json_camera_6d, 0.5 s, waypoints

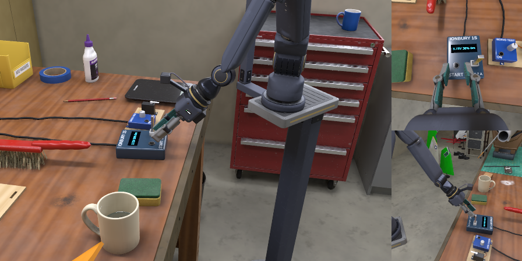R -96 2 1050, -72 59 36, 2 -50 86, 32. Camera 604, 3 -87 -50
{"arm": {"position": [-0.096, 0.002, 1.050], "rotation": [-0.696, -0.627, -0.350, 0.018, -0.503, 0.864], "gripper": 0.032}}

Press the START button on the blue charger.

{"arm": {"position": [-0.115, 0.007, 1.052], "rotation": [-0.702, -0.623, -0.344, 0.020, -0.500, 0.866], "gripper": 0.000}}
